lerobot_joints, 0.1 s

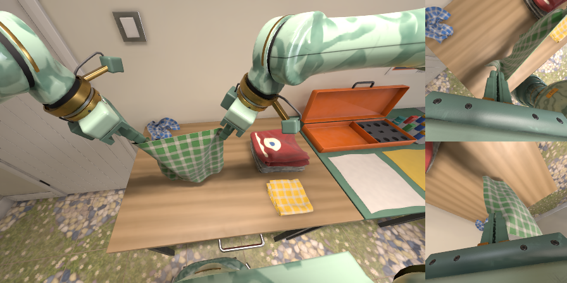R joints 124 41 -99 128 121 -78 -126, 405 -78 1092, 22 31 -93, -82 57 -1, 2. L joints 91 48 -60 129 129 -113 -118, 410 134 1101, 23 -31 -92, -82 -58 -1, 2. Torso joints 312. Base. Head -8 48. Camera 155 -10 1346, 66 -9 -74, -14 -99 0
{"right_j1.pos": 124.0, "right_j2.pos": 41.3, "right_j3.pos": -98.6, "right_j4.pos": 127.6, "right_j5.pos": 120.9, "right_j6.pos": -78.2, "right_j7.pos": -126.0, "right_grip.pos": 2, "left_j1.pos": 91.0, "left_j2.pos": 47.7, "left_j3.pos": -59.5, "left_j4.pos": 129.1, "left_j5.pos": 128.6, "left_j6.pos": -112.7, "left_j7.pos": -117.6, "left_grip.pos": 2, "t1.pos": 311.9, "forward.pos": 0.0, "left.pos": 0.0, "turn_left.pos": 0.0, "pan.pos": -7.9, "tilt.pos": 47.9}

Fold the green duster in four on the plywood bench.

{"right_j1.pos": 124.5, "right_j2.pos": 41.0, "right_j3.pos": -98.8, "right_j4.pos": 127.1, "right_j5.pos": 122.0, "right_j6.pos": -78.9, "right_j7.pos": -125.8, "right_grip.pos": 0, "left_j1.pos": 91.0, "left_j2.pos": 47.6, "left_j3.pos": -59.9, "left_j4.pos": 129.0, "left_j5.pos": 128.8, "left_j6.pos": -113.0, "left_j7.pos": -117.6, "left_grip.pos": 0, "t1.pos": 311.9, "forward.pos": 0.0, "left.pos": 0.0, "turn_left.pos": 0.0, "pan.pos": -8.0, "tilt.pos": 48.0}
